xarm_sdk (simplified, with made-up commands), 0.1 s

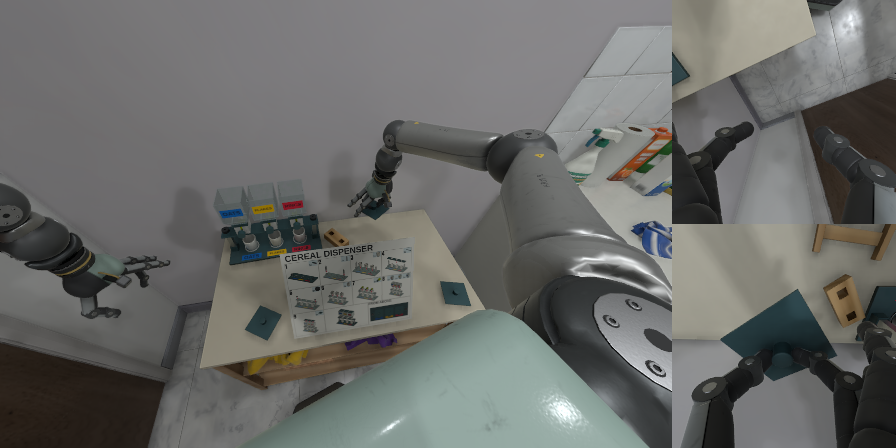R 636 -429 215, 18 -3 -98, 15 99 0, 16, tips 0 -19 145, 23 77 145, 0 14 146, -23 89 140. L 554 331 277, 0 0 -100, -74 68 0, 60, tips 0 40 145, 23 -103 129, 0 -38 147, -23 -102 129. Base. Head -25 48. Camera 128 -34 810, 60 -28 -75, -42 -91 0
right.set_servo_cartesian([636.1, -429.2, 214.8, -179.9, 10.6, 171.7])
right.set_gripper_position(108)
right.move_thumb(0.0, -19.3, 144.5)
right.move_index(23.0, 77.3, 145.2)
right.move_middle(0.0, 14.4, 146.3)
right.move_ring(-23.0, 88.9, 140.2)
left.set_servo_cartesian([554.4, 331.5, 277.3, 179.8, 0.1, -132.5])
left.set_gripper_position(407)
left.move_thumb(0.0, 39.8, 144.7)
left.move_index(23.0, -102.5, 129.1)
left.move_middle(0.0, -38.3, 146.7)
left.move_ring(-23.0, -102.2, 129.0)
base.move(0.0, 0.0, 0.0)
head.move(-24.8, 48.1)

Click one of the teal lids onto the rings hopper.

right.set_servo_cartesian([655.1, -386.8, 246.0, -180.1, 10.0, 178.6])
right.set_gripper_position(5)
right.move_thumb(0.0, -12.3, 142.3)
right.move_index(23.0, 77.8, 145.1)
right.move_middle(0.0, 4.5, 142.4)
right.move_ring(-23.0, 89.4, 139.9)
left.set_servo_cartesian([554.5, 331.6, 277.3, 179.9, 0.1, -132.5])
left.set_gripper_position(414)
left.move_thumb(0.0, 40.1, 144.7)
left.move_index(23.0, -101.7, 129.9)
left.move_middle(0.0, -38.6, 146.7)
base.move(0.0, -0.1, 0.0)
head.move(-24.7, 48.1)
